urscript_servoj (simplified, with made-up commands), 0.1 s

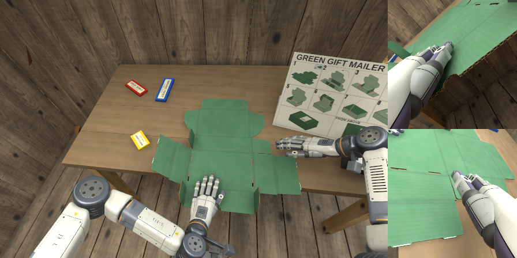R joints 78 47 -67 41 115 -86 -64, 636 -400 850, -14 16 -98, 52 85 6, 29, tips 55 104 75, 27 143 97, 4 153 102, -18 145 98, -40 123 85. L joints 75 5 -109 109 11 -95 109, 482 -91 750, 39 -4 -92, -92 8 -39, 30, tips 56 -104 75, 27 -144 97, 4 -154 102, -18 -145 97, -40 -123 85. Torso joints 564. Base. Camera 257 -142 1533, 58 18 -80, 16 -98 -10
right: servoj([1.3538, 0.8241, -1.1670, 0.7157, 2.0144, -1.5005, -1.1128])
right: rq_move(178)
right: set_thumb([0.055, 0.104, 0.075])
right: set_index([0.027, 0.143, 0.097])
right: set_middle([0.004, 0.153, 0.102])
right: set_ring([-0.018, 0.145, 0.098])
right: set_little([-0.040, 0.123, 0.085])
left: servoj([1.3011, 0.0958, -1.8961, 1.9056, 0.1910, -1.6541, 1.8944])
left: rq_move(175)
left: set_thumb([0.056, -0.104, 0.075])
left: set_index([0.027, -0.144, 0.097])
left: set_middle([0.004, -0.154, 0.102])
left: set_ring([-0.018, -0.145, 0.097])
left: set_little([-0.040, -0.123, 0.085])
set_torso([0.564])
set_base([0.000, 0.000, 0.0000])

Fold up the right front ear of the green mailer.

right: servoj([1.3982, 0.7092, -1.1745, 0.4768, 1.9921, -1.5559, -1.2097])
right: rq_move(176)
right: set_middle([0.005, 0.154, 0.102])
right: set_ring([-0.018, 0.144, 0.098])
right: set_little([-0.040, 0.122, 0.085])
left: servoj([1.2931, 0.1054, -1.8802, 1.8800, 0.2628, -1.5934, 1.8595])
left: rq_move(216)
left: set_index([0.027, -0.138, 0.103])
left: set_middle([0.010, -0.136, 0.118])
left: set_ring([-0.018, -0.137, 0.105])
set_torso([0.563])
set_base([0.000, 0.000, 0.0001])
